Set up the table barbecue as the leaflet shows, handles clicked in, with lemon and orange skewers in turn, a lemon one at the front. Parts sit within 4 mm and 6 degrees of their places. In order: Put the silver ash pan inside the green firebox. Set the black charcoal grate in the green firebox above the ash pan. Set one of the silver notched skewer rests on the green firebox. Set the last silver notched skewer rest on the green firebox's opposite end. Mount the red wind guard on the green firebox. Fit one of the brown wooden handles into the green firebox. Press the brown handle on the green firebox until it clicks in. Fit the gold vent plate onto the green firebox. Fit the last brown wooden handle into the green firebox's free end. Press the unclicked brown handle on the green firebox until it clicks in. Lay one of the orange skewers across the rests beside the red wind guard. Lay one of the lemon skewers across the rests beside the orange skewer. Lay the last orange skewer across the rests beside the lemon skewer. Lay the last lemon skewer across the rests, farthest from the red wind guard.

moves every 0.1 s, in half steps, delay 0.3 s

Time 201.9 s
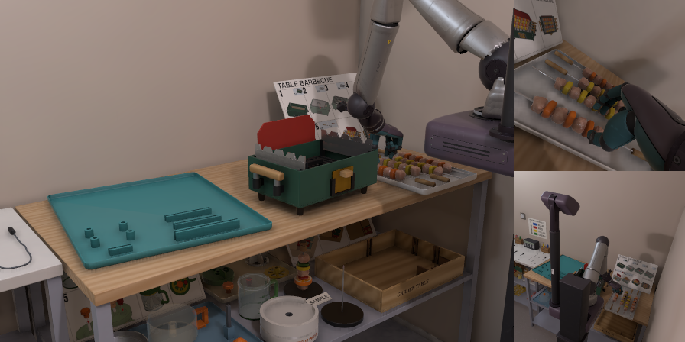C516 R593611664508598520579482559037t515521624i524573626m506573626r490540566l479539560e585483612

R500506500
R500516500497500501500
R500532500
R502542501
R503542499499500502500
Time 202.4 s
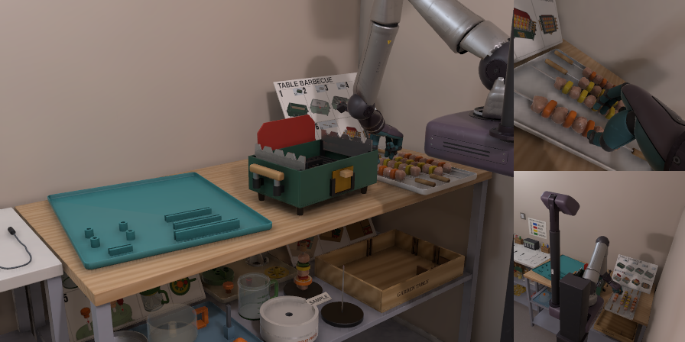C516 R593612665508598520579482559037t515521624i524573626m506573626r490540566l479539560e585483612

R503534499
R503520499
R503508499
hold
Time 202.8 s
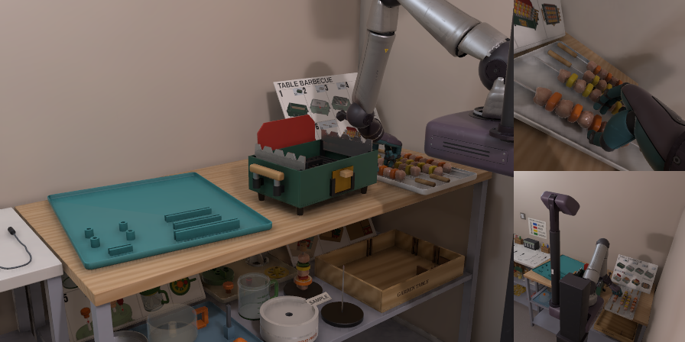C516 R593619665507598518579483559037t515521624i524573626m506573626r490540566l479539560e582488614

Rt500505500i499494500m500495500
Ri499493500
Ri500493500m500494500
Rt500501500i500493499m500494499
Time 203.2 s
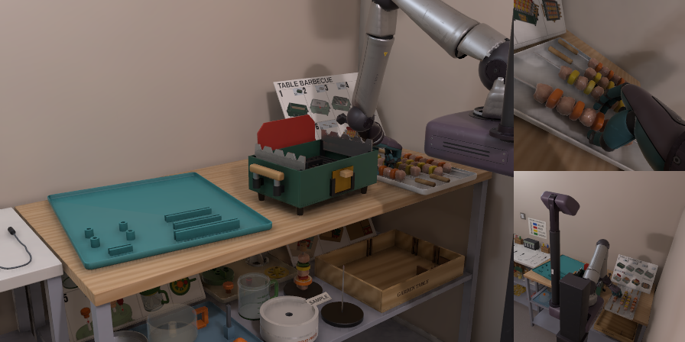C516 R593621665507598518579483559037t515521624i524573626m506573626r490540566l479539560e582490615

Rt500502499i500497499m500498499
Rt501510498i499494498m500496498r500500498l500500498
Rt502518496i499493498m500494498r500500497
Rt502520495i499491497m499493497r500500497l501500497
